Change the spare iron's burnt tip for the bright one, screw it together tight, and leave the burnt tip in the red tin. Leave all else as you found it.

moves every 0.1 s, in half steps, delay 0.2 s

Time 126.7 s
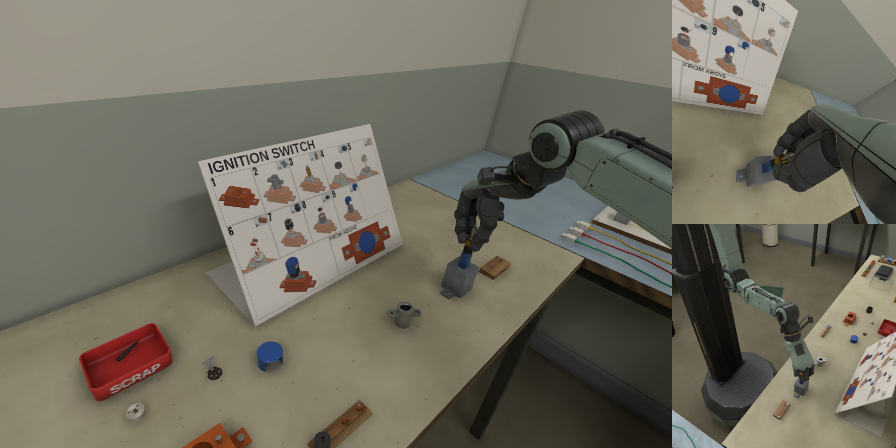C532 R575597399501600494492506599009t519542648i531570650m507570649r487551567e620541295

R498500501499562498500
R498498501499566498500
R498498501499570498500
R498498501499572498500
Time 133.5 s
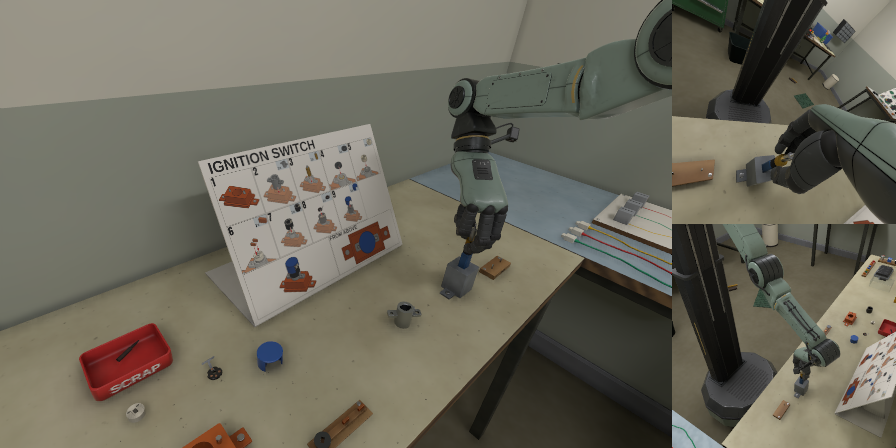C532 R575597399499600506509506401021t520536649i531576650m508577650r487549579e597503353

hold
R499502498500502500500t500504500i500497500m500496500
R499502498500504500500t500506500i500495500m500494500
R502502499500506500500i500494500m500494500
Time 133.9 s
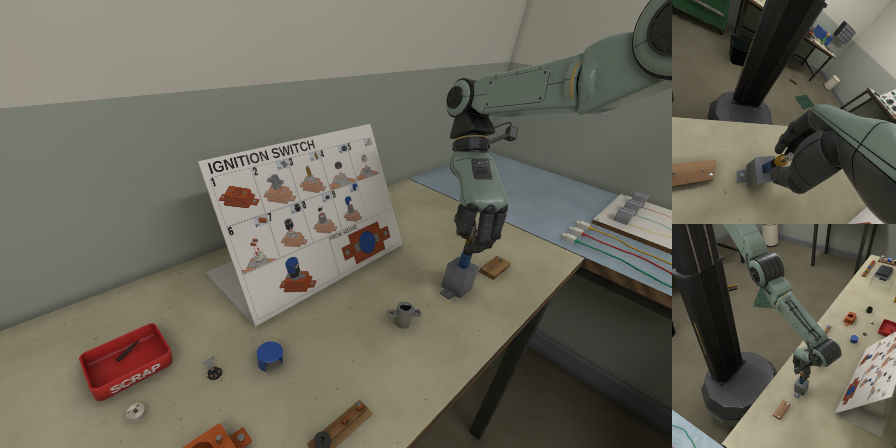C532 R575596399500600506510506401021t520536649i531576650m508576650r487549579e596501355

R502500499500508500500t500502499i500498499m500498499
R500500500500512500500t500506498i499498499m500497498r500500499
R500500500500520500500t501512496i499496498m499496497r500500496
R500500500502546499500t501513496i499495498m499495497
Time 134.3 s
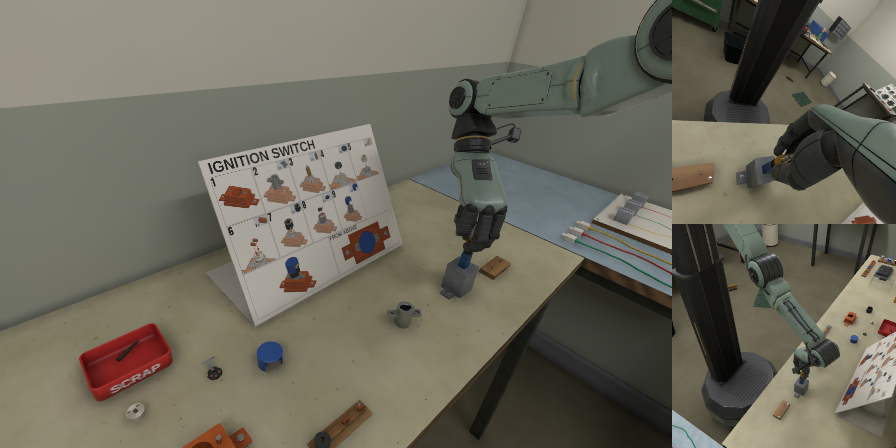C532 R575597399500600506504506400012t519540649i531572650m508571650r487549579e597502354

R502500499502574499500r500500496
R502500499501586502500t502511497m500495498r500500497
R502500499501586502500r500500497
R501500498501586502500r500501497
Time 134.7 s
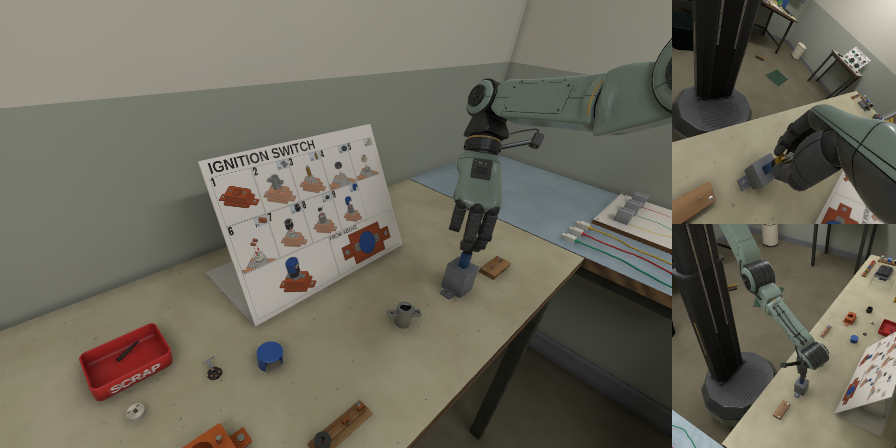C532 R575597399504600506464507407010t519542648i531571649m508571649r487549575e603509350

R499500498501588502500
R499500498501588502500i499495499r500501497
R500500500502586501500
R499500498502586501500r500501497
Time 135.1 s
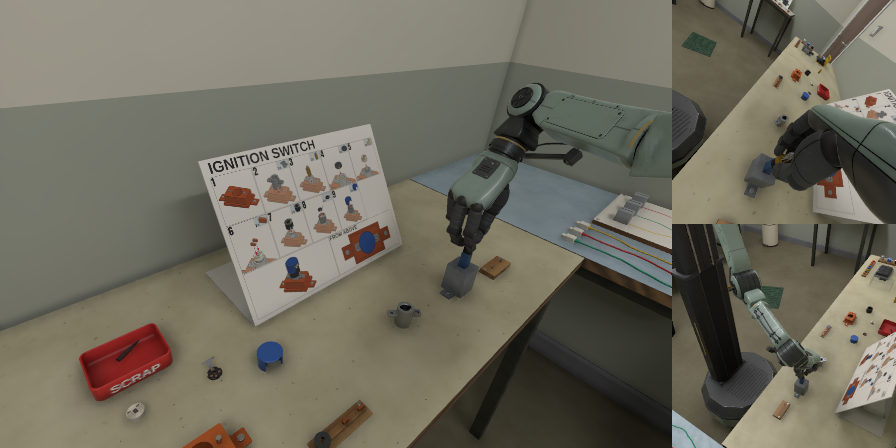C532 R575597399506600503414507450010t519542648i531571649m508571649r487550571e614523337

R499500498502584501500
R499500498502578499500
R499500498502576499500
R498500501502572501500
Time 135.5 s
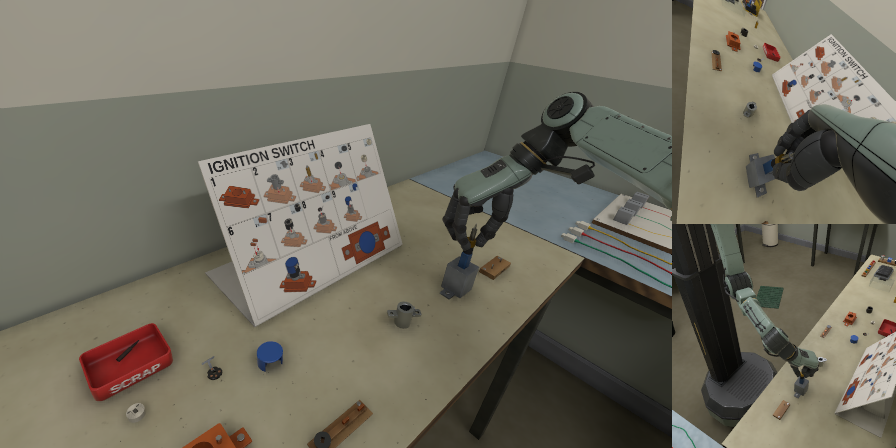C532 R575597399507600499401507511010t519542648i531571650m508571649r487551568e620534319

R500500500502566501500
R500500500502564499500
R498500501502562499500
R498500499502558499500
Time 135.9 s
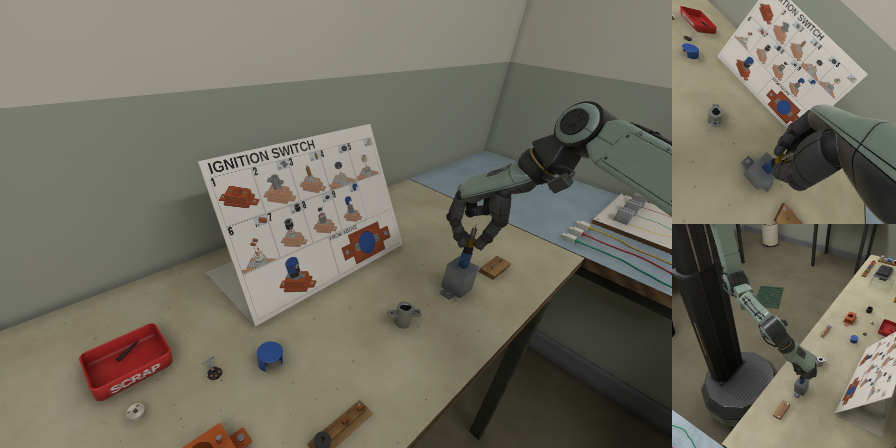C532 R575597398505600496420506560010t519542648i531571650m508571649r487551568e621539305

R500500500502556499500
R500500500501556498500
R498500501501556498500
R498500501502556499500
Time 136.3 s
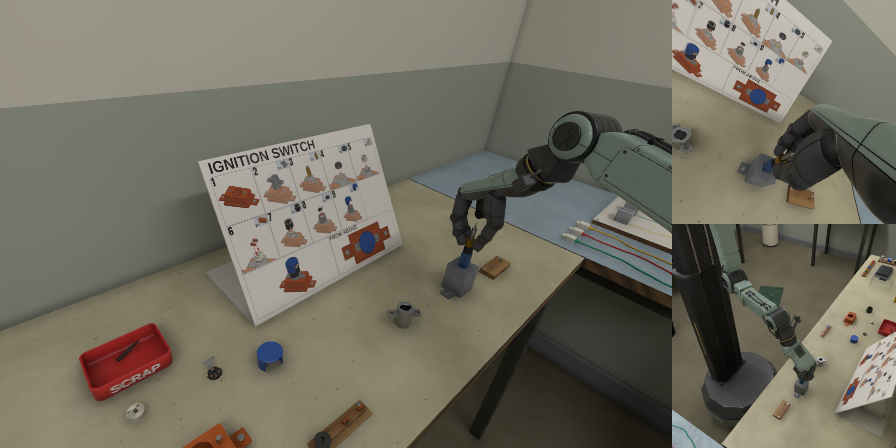C532 R575597398502600494454506589010t519542648i531571650m508571649r487551568e622541297

R500500500502556499500
R500500500499558498500
R498500501499560498500
R498500501499560498500
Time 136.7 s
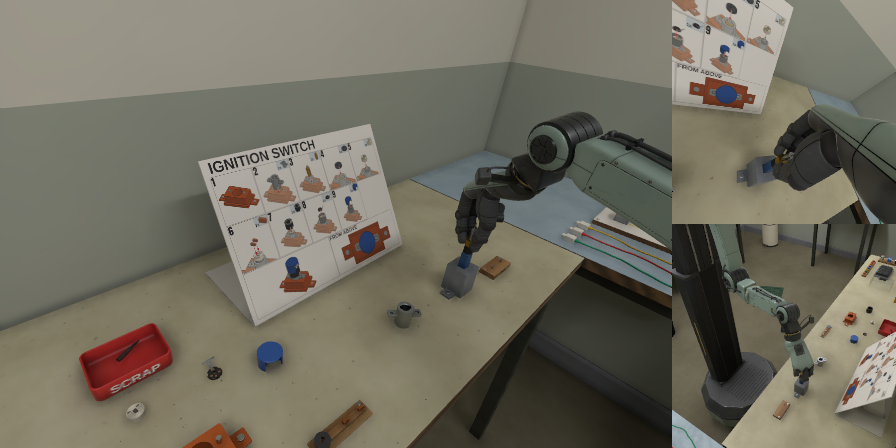C532 R575597398500600494496506600010t519542648i531571650m508571649r487551568e620541295

R498498501499562498500
R500498500500566500500
R500500500500570500500
R498500501499574498500
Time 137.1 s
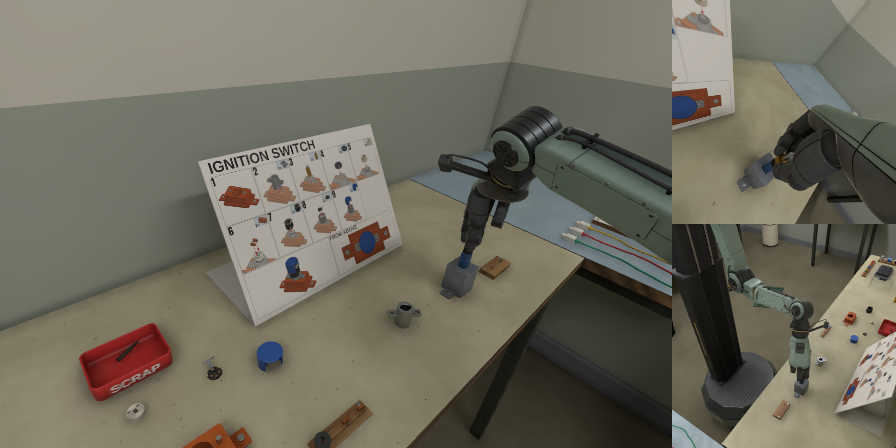C532 R574597398497600495542506590010t519542648i531571650m508571649r487551568e615540299

R499500502499578498500
R499500502498580499500
R500498500498580499500
R500498500498582501500
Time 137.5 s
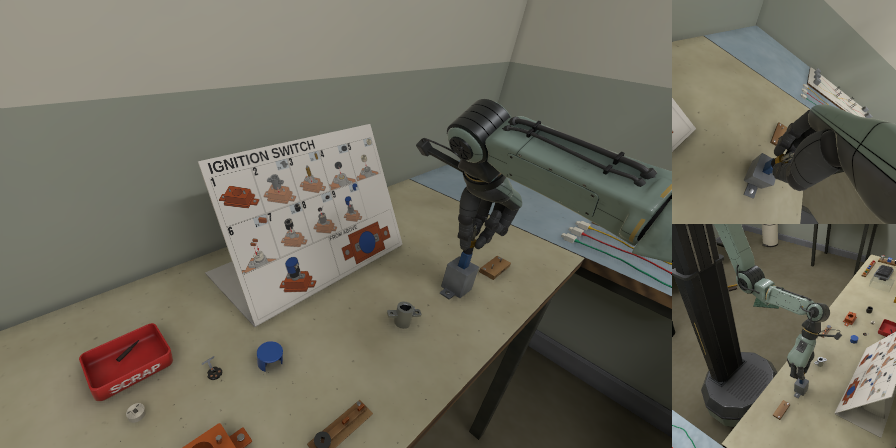C532 R574597399495600498585506552009t519542648i531571650m508571649r487551568e606536309

R501498502498582501500
R501498502498580501500
R500498500498580501500
R500498500498582501500
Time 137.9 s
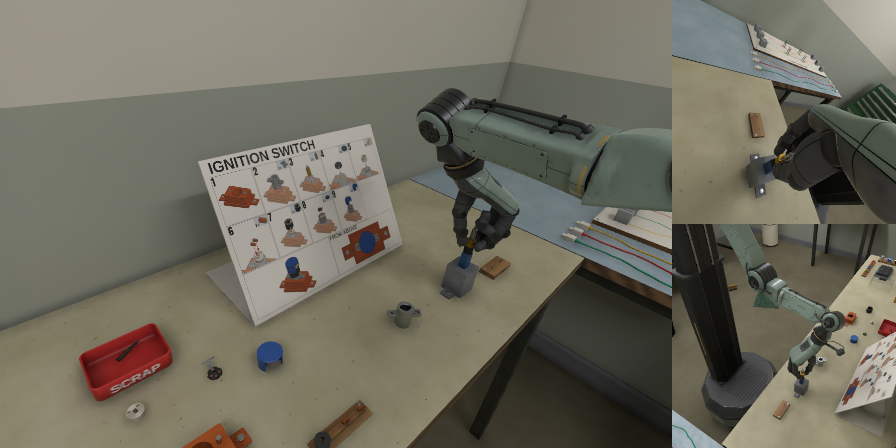C532 R574597399494600502600506493010t519542648i531571650m508571649r487551568e596526324

R502498501498582501500
R502498501497566503500
R500498500497532503500
hold
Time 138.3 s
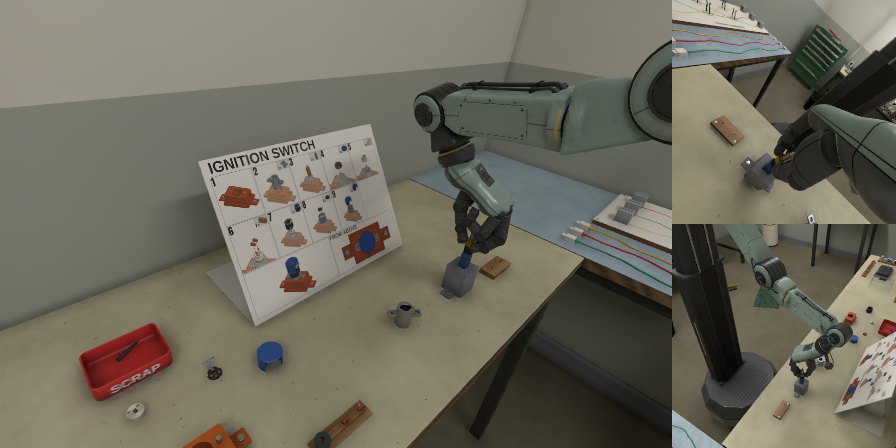C532 R574597399497600505578506437009t519542648i531571650m508571649r487551568e591513340

hold
R500498500500500500500
R500498500t501507498i499496498m500497499r500501499
hold
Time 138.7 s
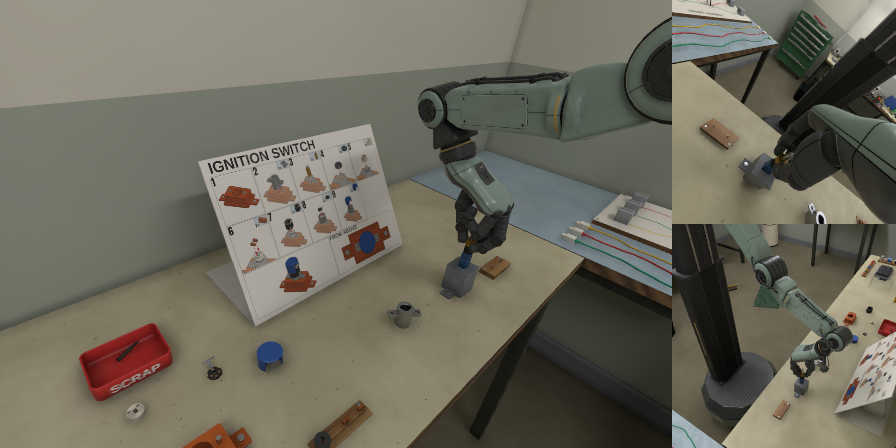C532 R574597399496600504572506431010t519542648i531571650m508571649r487551568e591509344

Rt501505499i499497499m500498500r500501500
Rt500502500i500499500m500499500r500499501
R500500500501496502500t500500499i500500501m500500499
R500500500500492500500t500500499i500501500m500501499
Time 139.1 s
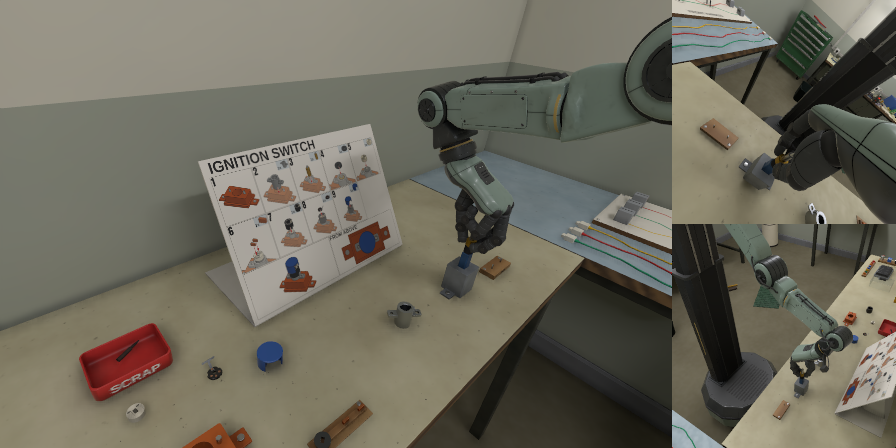C532 R574597399496600504572506431011t519542648i530572649m508572650r487552567e591509344

R500500500500484500500t500499500
R498500501500458500500i500501500m500501500
R499502498500432500500t500497500i500503500m500503500
R499500498500422500500m500504500
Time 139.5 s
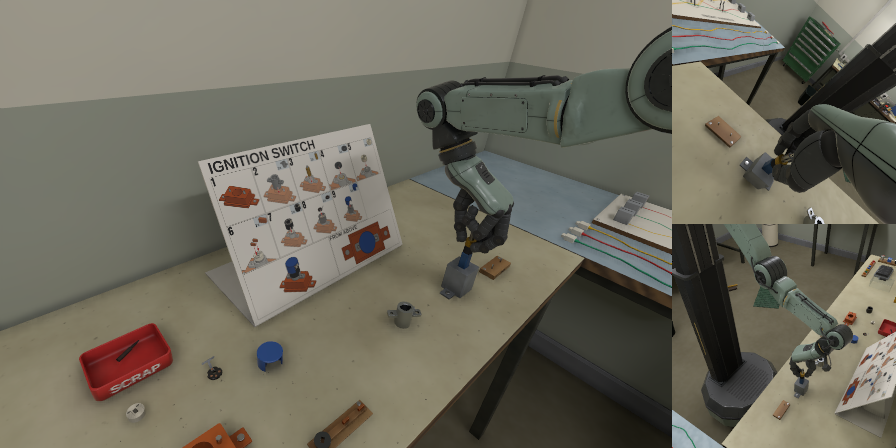C532 R574597400495600504579506440014t519540648i531573650m508573649r487551568e591511342

R501500498502420499500r500500501
R499502498502420499500t501498500m500501500r500498506
R499502498502418499500i500501500r500498507
R500500500502416499500m500500501r500498507
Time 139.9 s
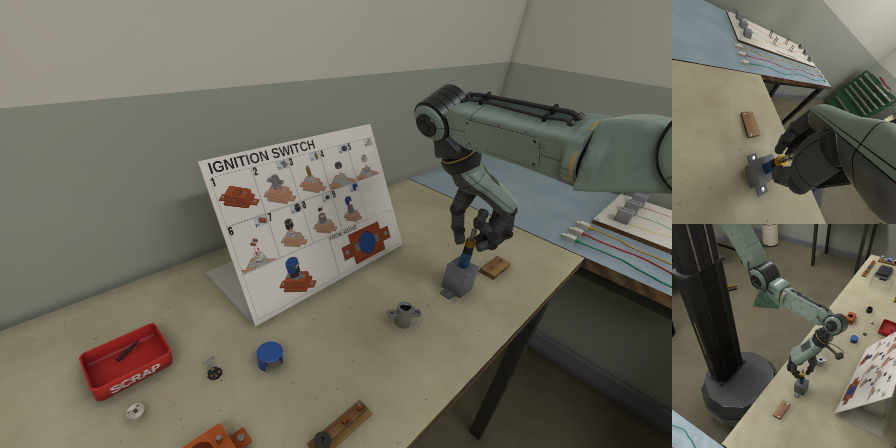C532 R574597399494600500600506494019t519538648i531576650m508577649r487550569e594523328

R502500499502416499500r500500506
R502502499500418500500
R500502500500420500500t500499501
R500500500502424499500r500500501
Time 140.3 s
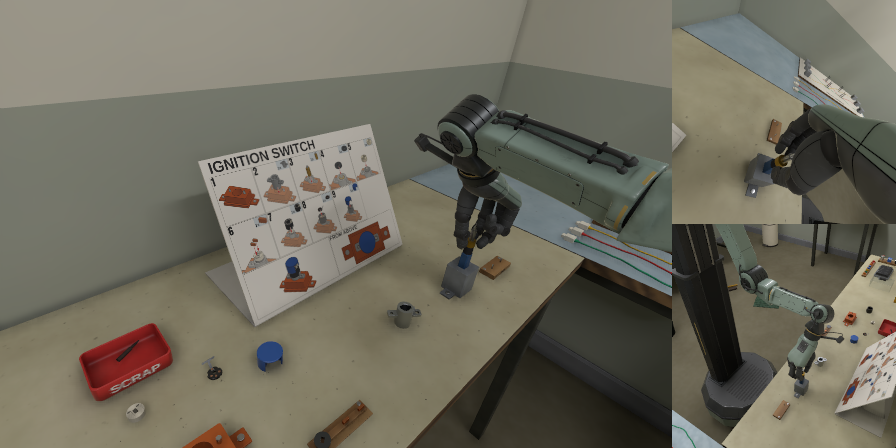C532 R574597399495600496583506555021t520537648i531577650m508577650r487548578e603534313

R500500500502428501500
R499502498501430502500
R502502499501434502500
R502500499502438501500
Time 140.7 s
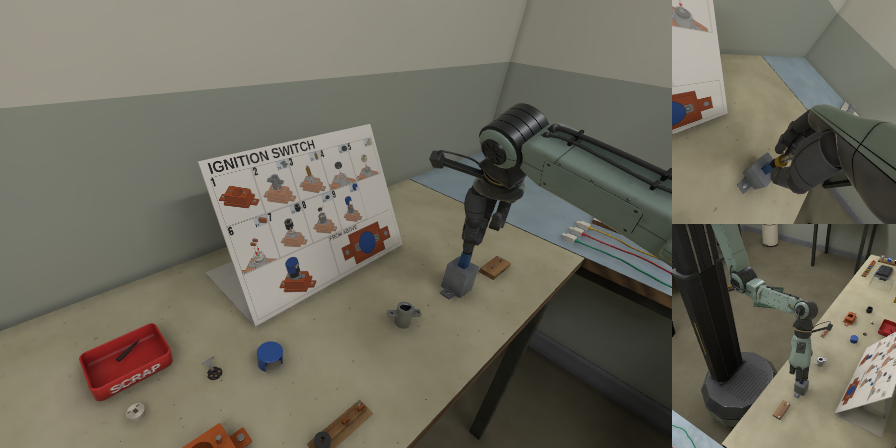C532 R574597399499600494540506591022t520535649i531577650m508577650r487548579e613539301

R500500500501440502500
R500500500501442502500
R501500502501444502500
R500502500501444502500
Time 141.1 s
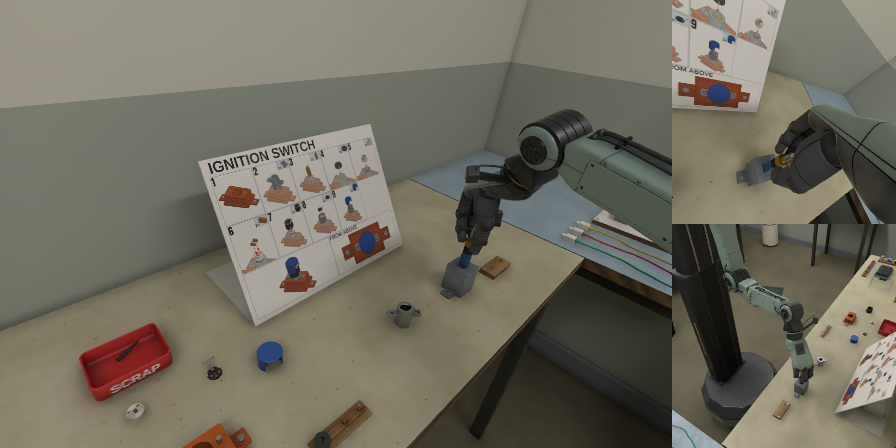C532 R575597398502600494494506600022t520536649i531577650m508577650r487548579e619541296

R500500500501444502500
R502500499499444502500
R502500501499444502500
R501500502500442500500
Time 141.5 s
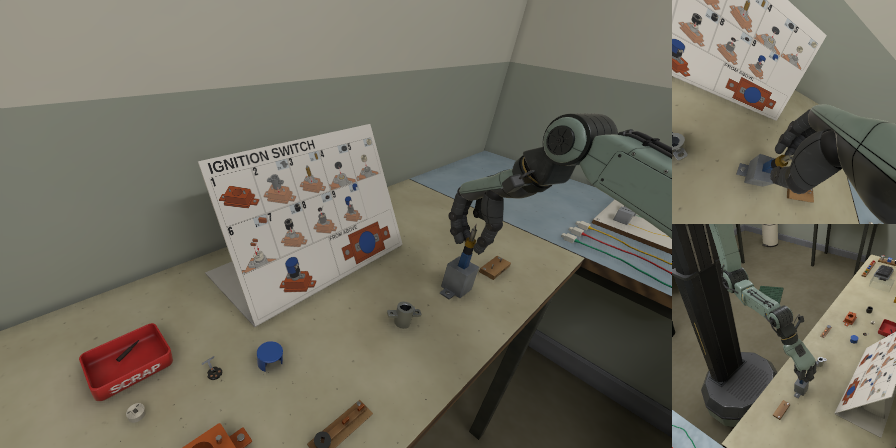C532 R575597398504600495452506588022t520536649i531577650m508577650r487548579e621541296

R501498502500442500500
R500500500498438501500
R500500500498434501500
R501500502498434501500
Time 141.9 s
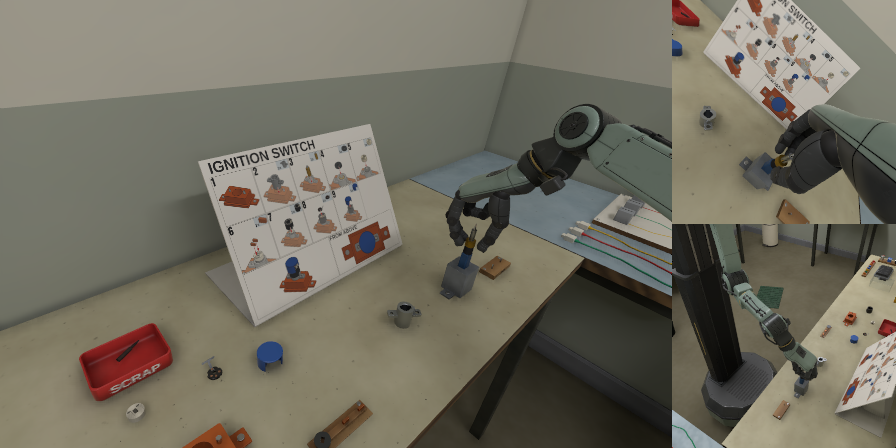C532 R575597399506600497419506558022t520536649i531577650m508577650r487548579e621540302

R501500502498428501500
R500500500498422499500
R500500500498420499500
R500500500498416499500
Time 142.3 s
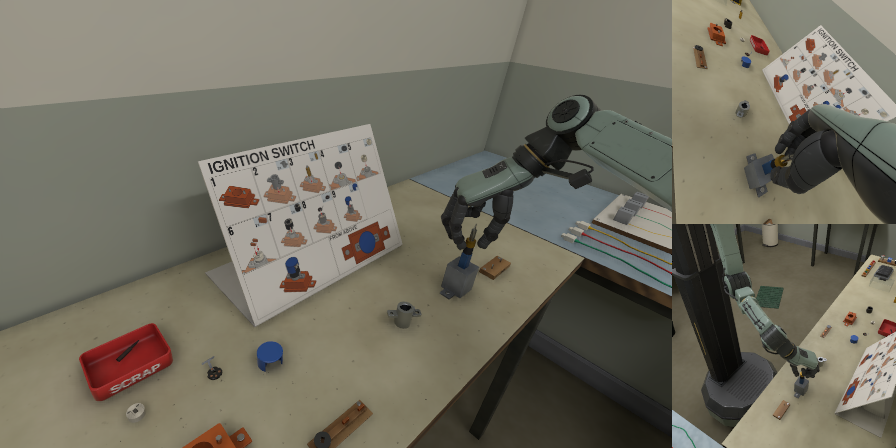C532 R575597399506600501400506508022t520536649i531577650m508577650r487548579e620536315

R500498500498414499500
R501498502498414499500
R500498500498414499500
R500498500498414499500
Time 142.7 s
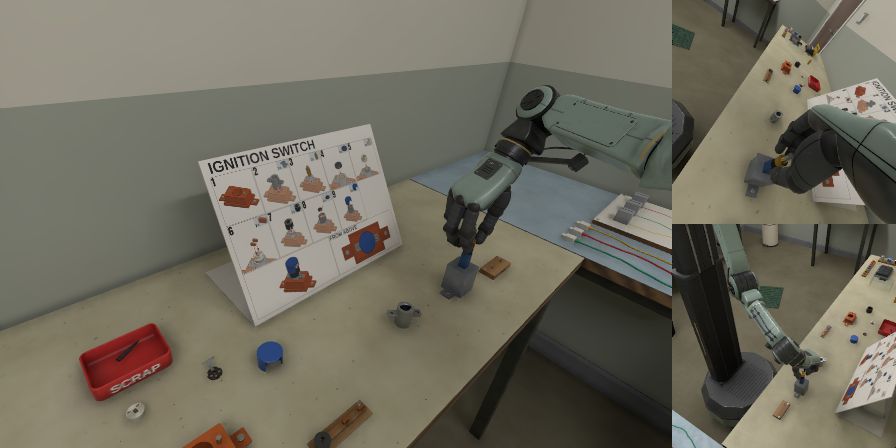C532 R575597399505600504416507446022t520536649i531577650m508577650r487548579e616526333

R500498500499414498500
R500498500499412498500
R499498498499410496500
R499496498499412496500
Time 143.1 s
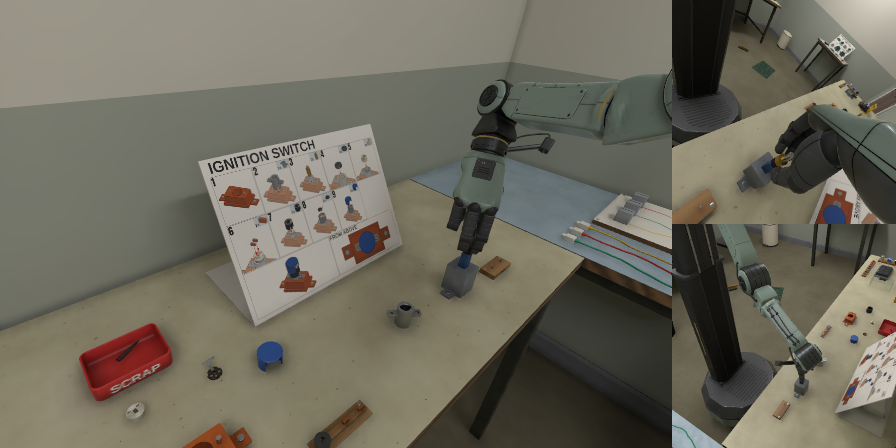C532 R575597399501600507466506406022t520536649i531577650m508577650r487548579e606513348

R499496498499440496500
hold
R502500499501496498500
hold
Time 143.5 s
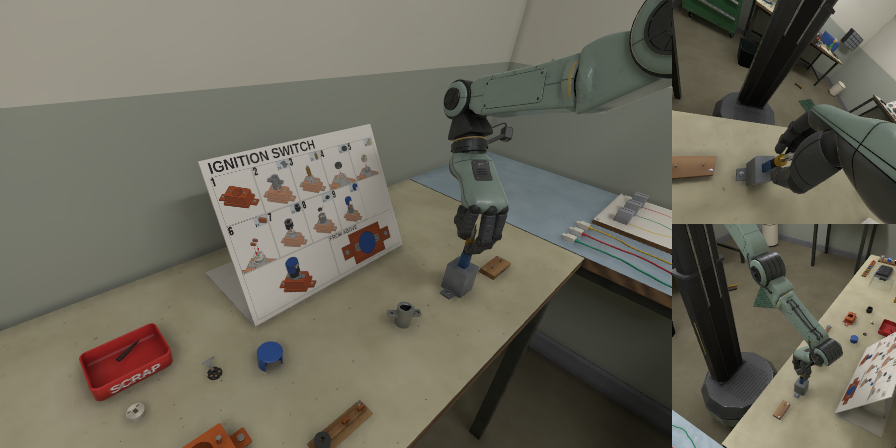C532 R574597399499600506518506402022t520536649i531577650m508577650r487548579e596500355

hold
Rt500502500m500499500
R499500498500502500500t500506500i500496500m500495500
R500498500500504500500t500506500m500495500
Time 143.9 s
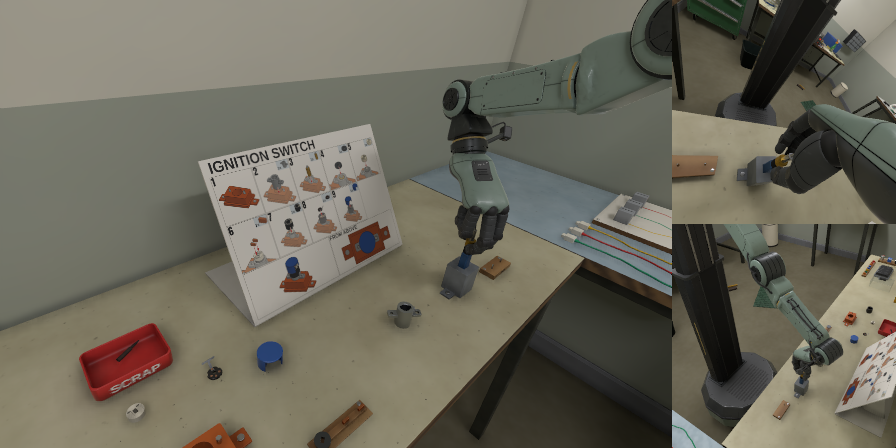C532 R575597399499600506518506402022t520536649i531577650m508577650r487548579e595501354

R502500499500506500500t500506500i500495500m500494500
R500500500500512500500t500504500i500495500m500495500
R500500500500522500500t500501499i500498500m500499499
R500500500500548500500t501509497i499498499m500497498r500500499
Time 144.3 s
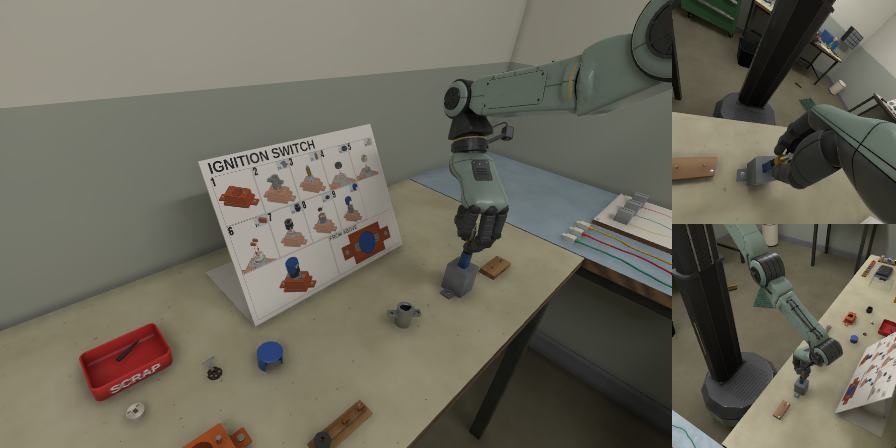C532 R575597399499600506515506401012t520541649i531572650m508571651r487548579e596501354

R502500499500574500500t502516495i499495498m500494497r500500497
R502500499500586500500t503521493i498492497m500491496r500500496
R502500499501588502500
R501500498501588502500i498490497m499491496r500500497
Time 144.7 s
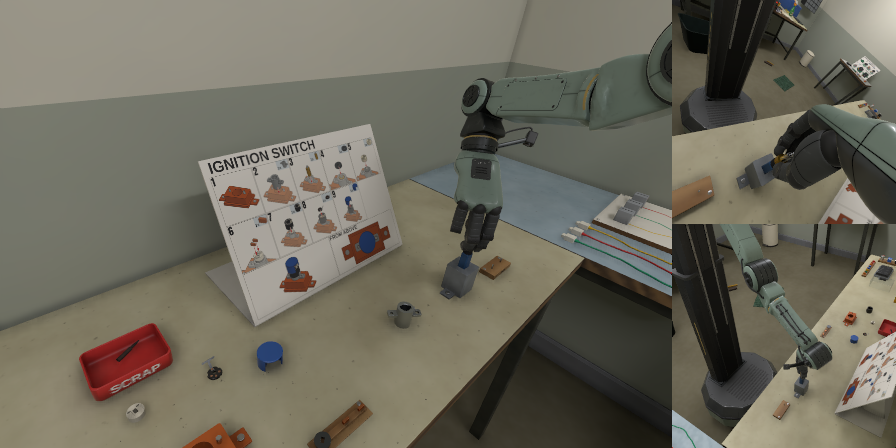C532 R575597399503600506472507404009t519543649i531572650m508571650r487548577e602507351

R501500498501588502500r500500497
R499500498501588502500r500500497
R499500498502586501500r500501497
R499500498502586501500
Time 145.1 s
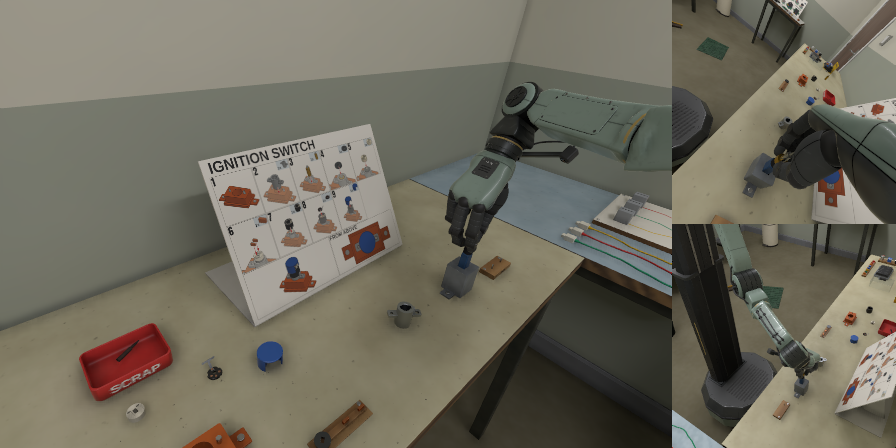C532 R575597399506600503419507442008t519543648i531572650m508570649r487549573e613521339

R499500498502584501500r500501497
R499500498502580499500
R498500499502580499500r500501498
R498500499502574501500
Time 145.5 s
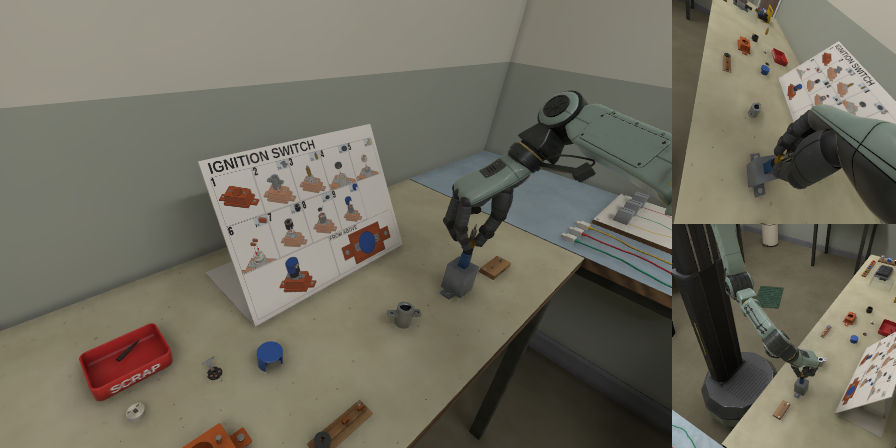C532 R575597399507600499400507503008t519543649i531571650m508570649r487550570e619533322

R499500498502568501500m500492497r500502499
R498500499502566499500
R498500499502564499500
R498500501502560499500
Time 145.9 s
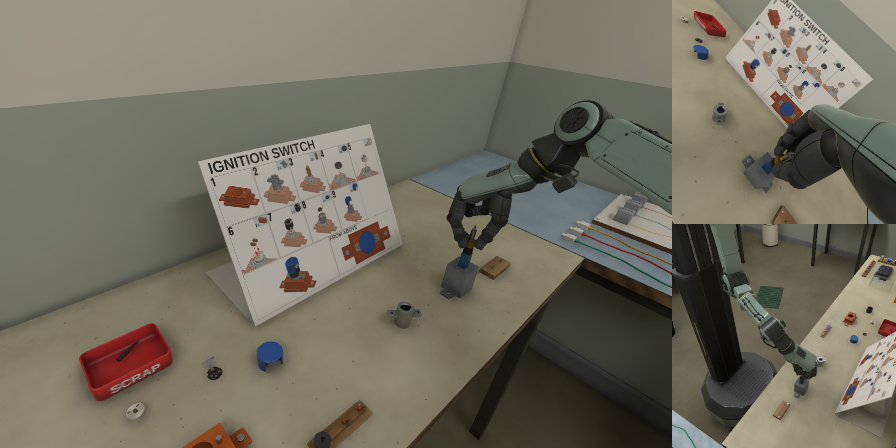C532 R575597399505600496417506555008t519543649i531571650m508570650r487551568e621539306

R498500501502556499500
R498500499501556498500
R499500498501558498500
R500500500500558500500
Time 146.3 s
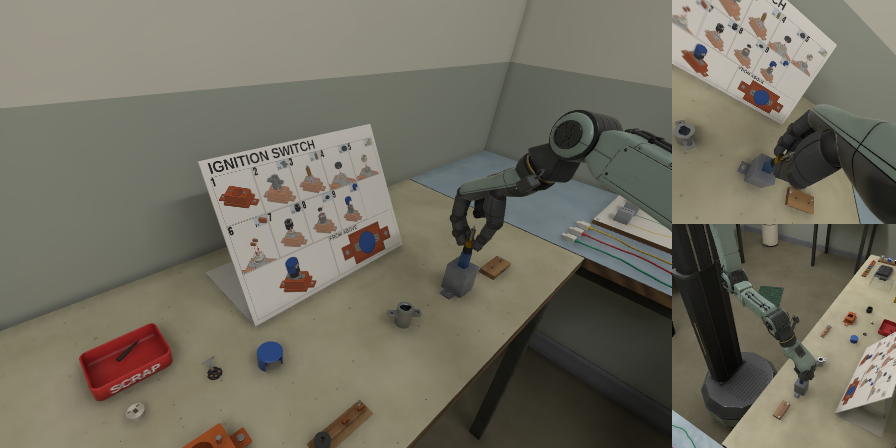C532 R575597398503600494449506586008t519543649i531571650m508570650r487552568e621541298

R498500501500556500500
R498500501501556498500
R498500501501558498500
R498500501499562498500
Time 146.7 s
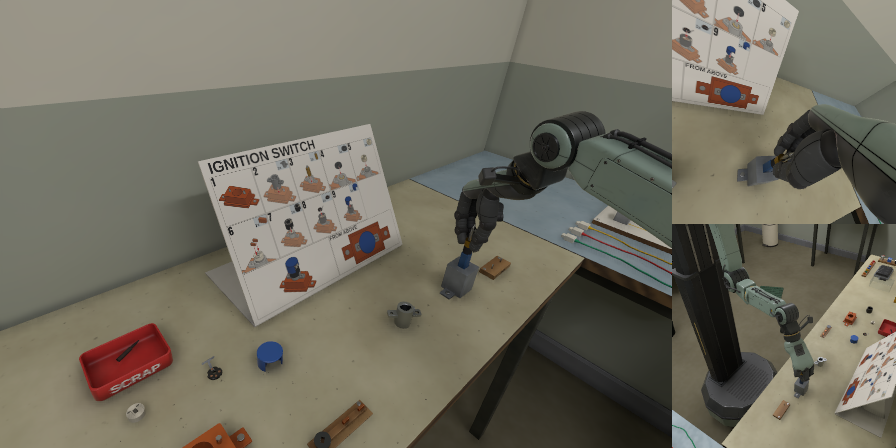C532 R575597398500600494491506599008t519543649i531571650m508570650r487552568e620541295

R498500501499562498500
R498500501499564498500
R498498501499570498500
R499500502499576498500t506518494i498491496
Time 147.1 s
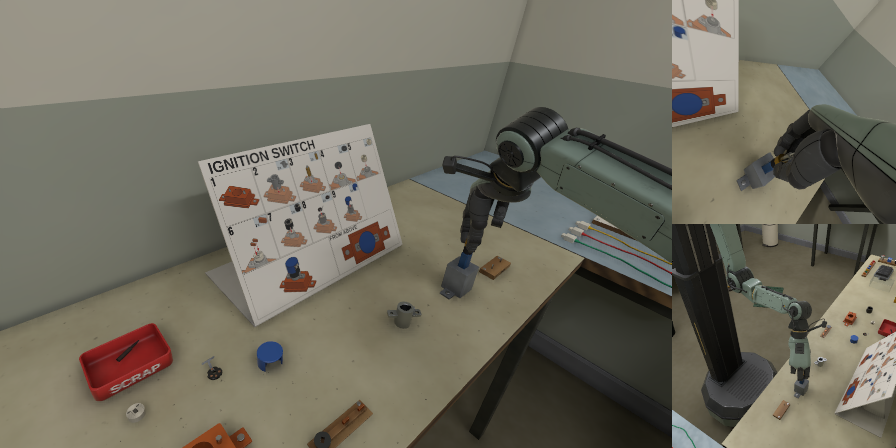C532 R574597398498600494537506593008t518543648i531571650m508570650r487552568e616540298

R499500502499578498500
R500500500499580498500
R502498499499580498500t507514496i499495499m499491496r499500499
R500498500498580501500t508514496
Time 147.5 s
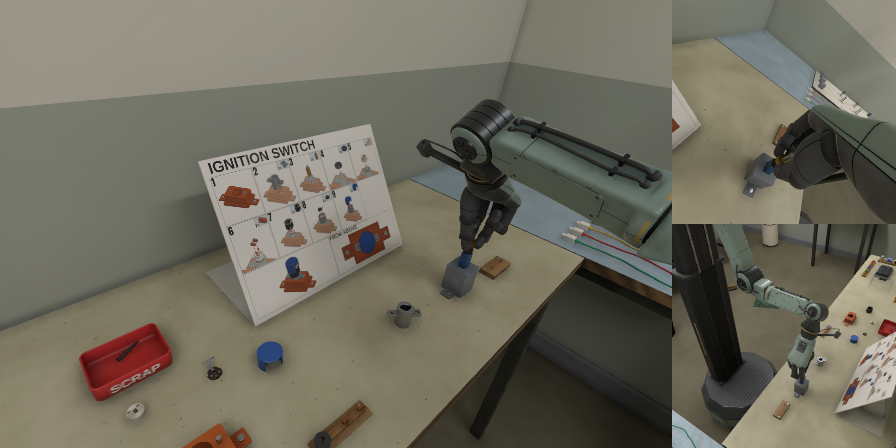C532 R574597399495600497581506558008t517543648i531569649m508572650r487552568e607536308

R501498502498582501500t509516495i498493498
R501498502498582499500t508519494i498492497m500490496
R502498499498582499500t506513496i498495498m500492497
R501498498498578501500t505513496
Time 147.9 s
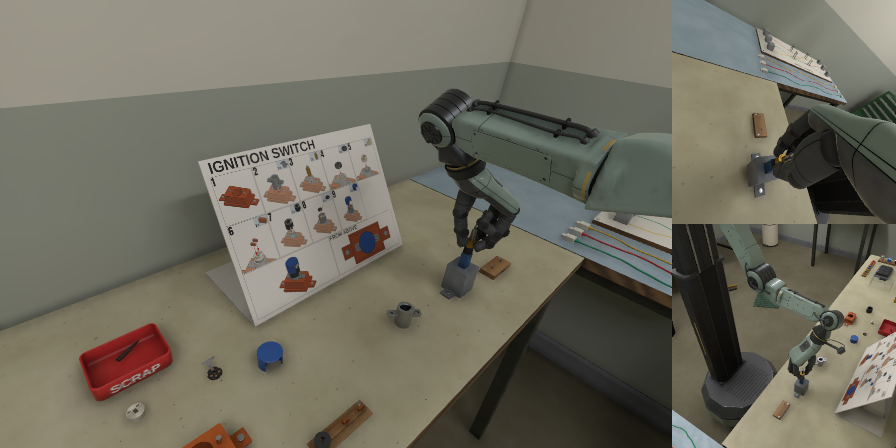C532 R574597399494600501600506500008t519543649i531570650m507571650r486552567e597527323

R501498498498550501500t503514495m500491496
Rt503516494m500490495
R499498496500502500500t500517494i499496498m500488495
Rt500518494
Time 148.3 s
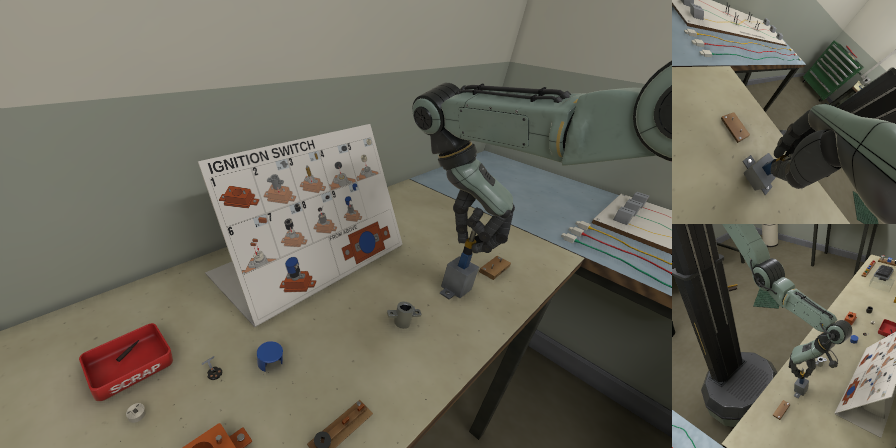C532 R574597399495600503589505455007t523543649i530568649m508572651r486552567e591516337

Rt500514496m500490496
R499498498501498502500t500505499i500499500m500496499
R499500498501496502500t500499500i500500501m499500500
R498500499500492500500i500501500
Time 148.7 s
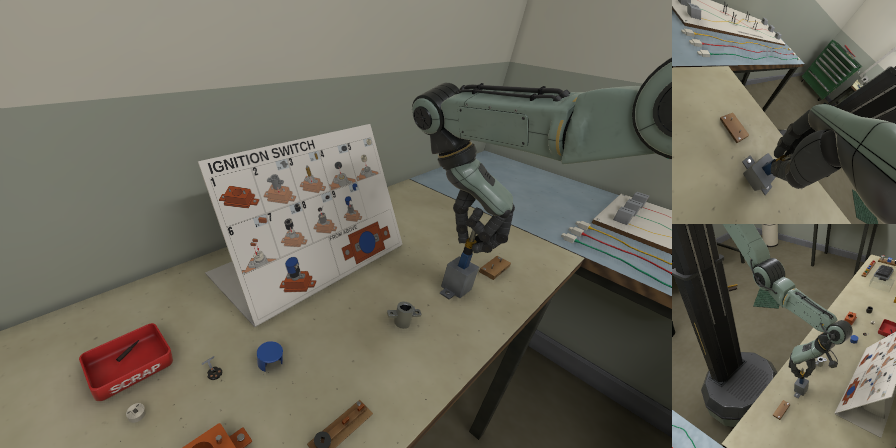C532 R574597399495600503589505455008t523543649i530568648m508572651r486552567e591516337

R498500499500486500500t500500499m500501499
R498500499500462500500t500500499i500501499m500501499
R498500499499434498500t500498500i499502500m500503500
R498500499501420496500t498494500i500505500m500505500r500499503
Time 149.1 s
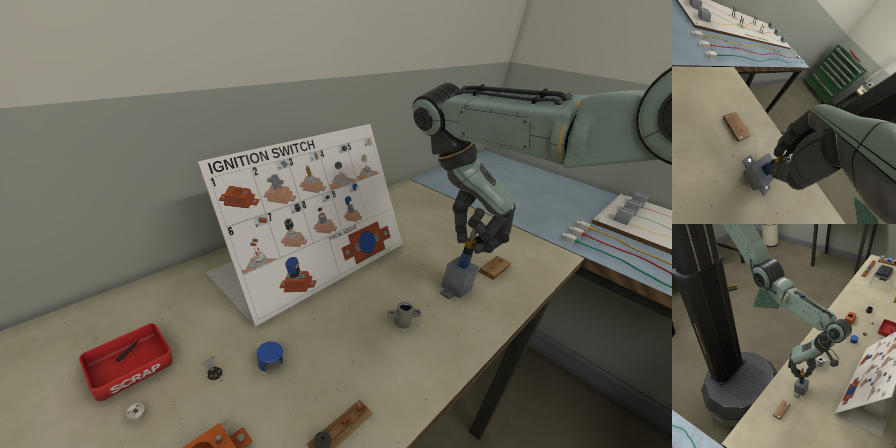C532 R574597399495600502593505463011t523541649i530570649m508574650r486552567e592517336

R498500499501416496500t497494500i500507501m500503500r500499506
R498500499503416497500t497497500r501499506
R500500500503418497500i500502501r501499507
R502500499503416497500r500499506
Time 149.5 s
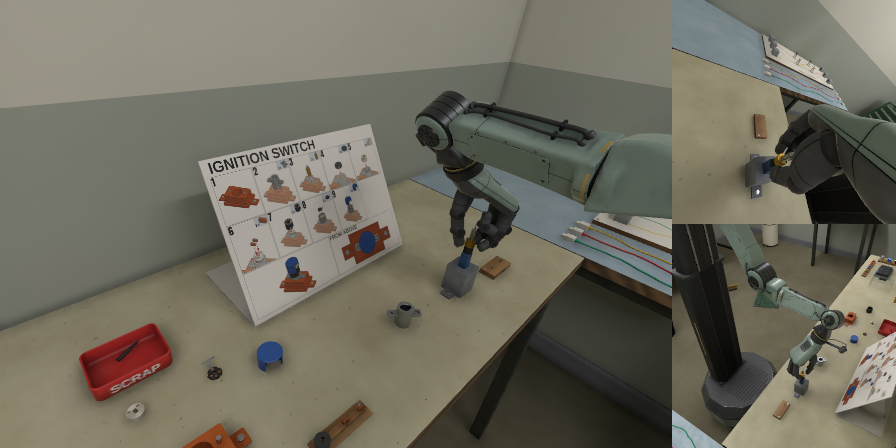C532 R574597399497600498598503521022t521535649i530576649m508578650r486551571e596527322

R500498500505420496500t499500500m501499500r500498505
R499496498505448496500
R499496498504480499500
Rr500500501
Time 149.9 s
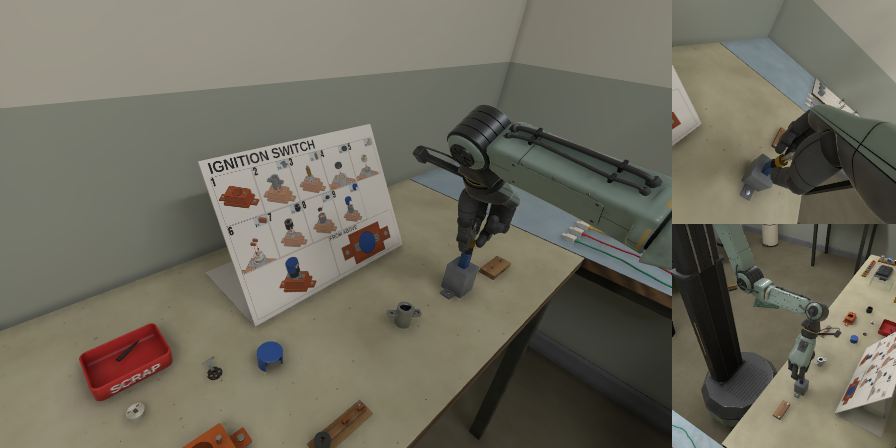C532 R574597399500600499570501571022t520536649i530577650m508577650r486549579e606536307

hold
hold
hold
R502500499500498500500t500503500i501497500m500496500
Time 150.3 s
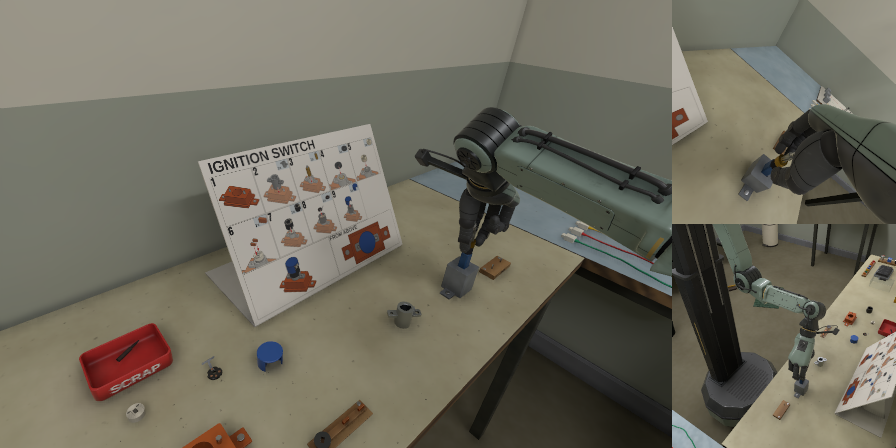C532 R574597399500600500567500574022t520536649i530577650m509577650r486548580e608538304

Rt500505500i501495500m500494500
Ri500494500m500494500
Rt500504500i500494500m500494500
Rt500499500i500494500m500499499
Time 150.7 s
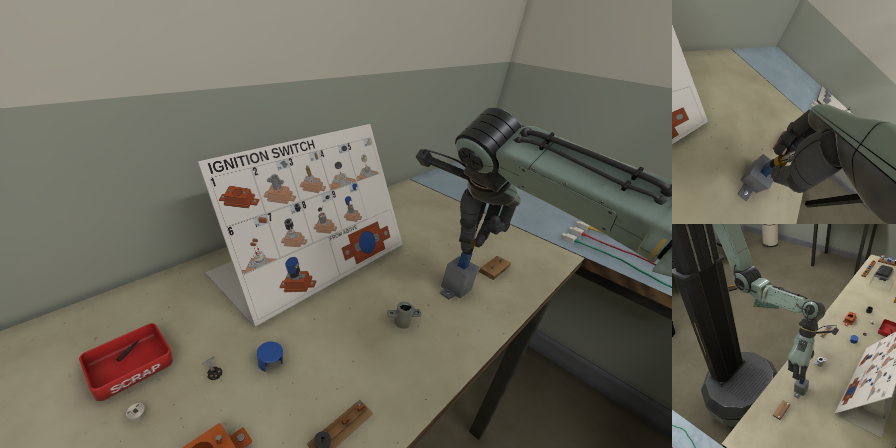C532 R574597399500600500567500574015t520539649i531573650m509572650r486548580e609538304

Rt500501500i500499500m499498499
Rt501513496i499495498m499494497r500500498
R500500500500506500500t502522493i498491496m499489496r500500496
R500500500500536500500t502522492i498490496m499489495
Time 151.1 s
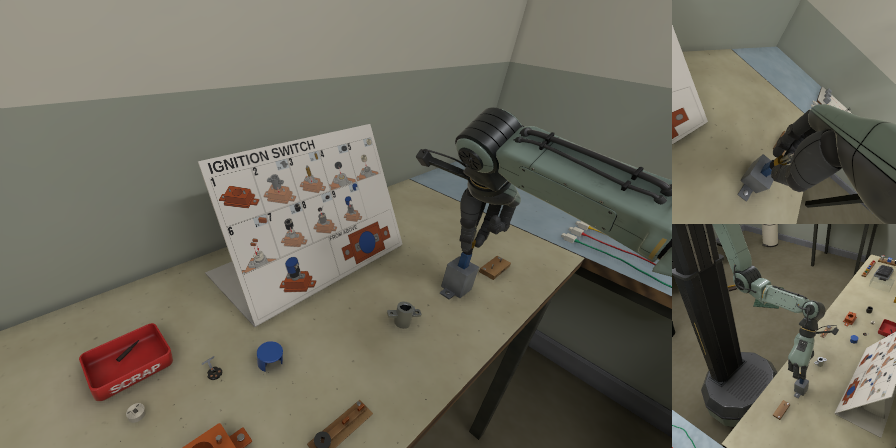C532 R574597399500600500567500574012t520539649i531570651m508570650r486548580e609538304

R501500502500566500500r500500496
R499500502500580500500r500500497
R501498502500584500500t505522492i497489496m500489495r500500497
R502498501498584501500t508526490i497487495m500486493r500501497
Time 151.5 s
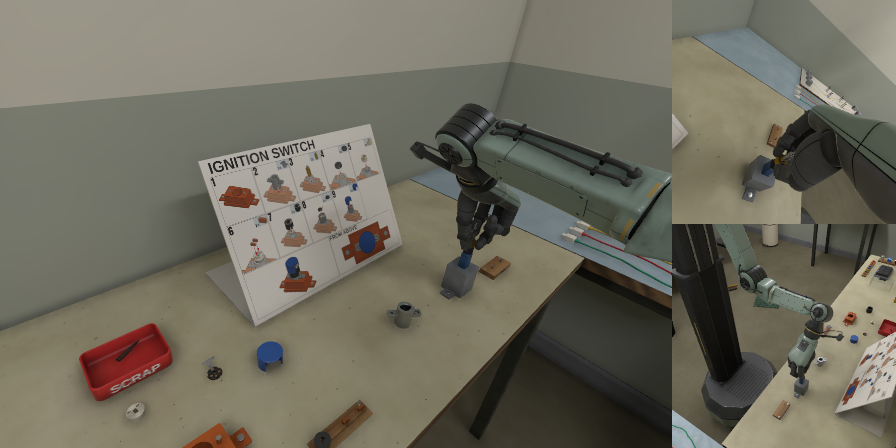C532 R574597399500600500588500548007t517543648i531569650m507568650r487549575e603535310

R502498501498578501500t510528490i497487495m500484493r500501497
R502498499498572499500t511528489r500501497
R500498500498570501500t512528489r500501497
R501498502498548501500
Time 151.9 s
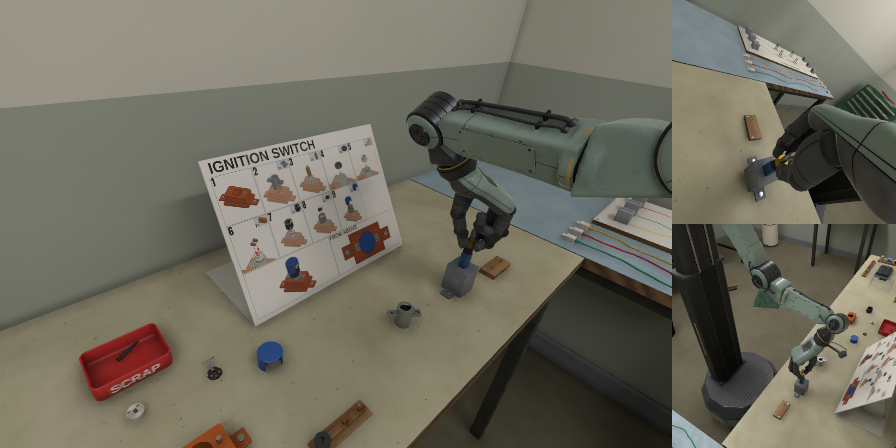C532 R574597399500600501599500489006t514543648i532567649m509569650r486550571e593523327

R501498502498520501500t515528489r500501498
hold
R500498500
Rt515525490m498485492r500501500
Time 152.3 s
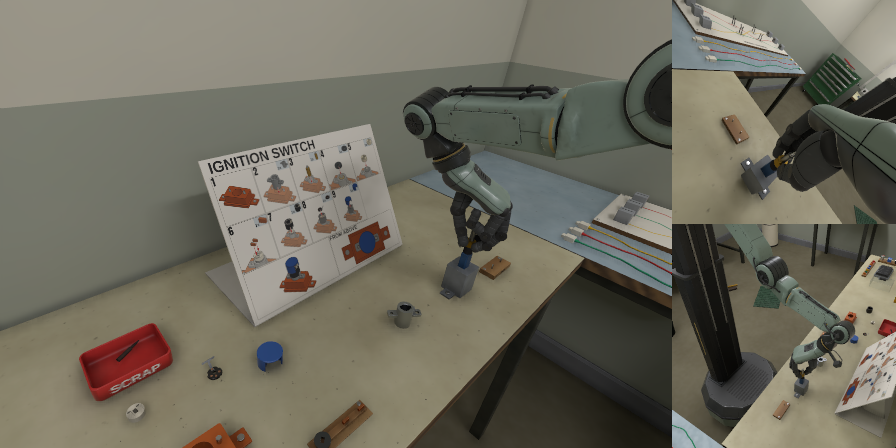C532 R574597399501600500592499461005t512544647i532567649m509569650r486551568e589513338

Rt507512497i498495498m499493497
Rt499500500i500501500m500500501r500499500
R500498500500498500500t500499500m500501500r500499500
R500500500500496500500i500501500
R500500500501494502500t502500500m500500499
